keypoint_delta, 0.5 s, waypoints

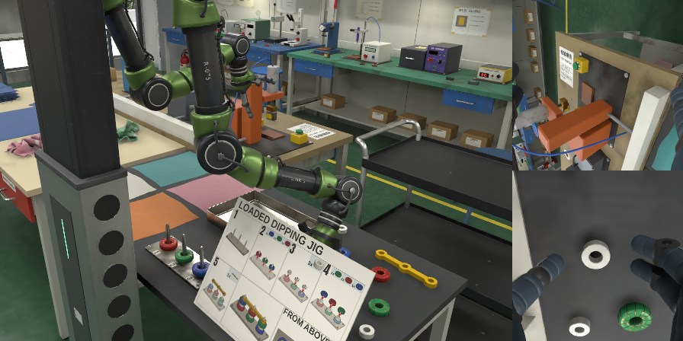R 185 746 1012, 1 100 2, 65 -2 76, 58, tips 0 -38 145, 12 37 147, -12 37 147. L 23 456 1688, 55 67 51, -49 74 -46, 126, tips 0 75 145, 12 -74 147, -12 -74 147. Base. Camera 814, 1 41 91, 100 -2 0

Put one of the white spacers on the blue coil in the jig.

R517521484497499497499501495t500500500i500499500m500499500 L500500500501500500501500500 B500500500
